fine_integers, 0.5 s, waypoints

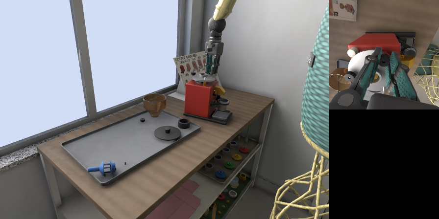R 555 -537 1028, 1 0 -100, -93 36 -1, 20. Base. Camera 301 628 1327, 38 -83 -42, -91 -42 1
55532,-53701,102821,-17724,25771,-72,2042,0,0,0

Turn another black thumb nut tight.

55532,-53701,103421,-25744,17891,-13,2880,7,2,8
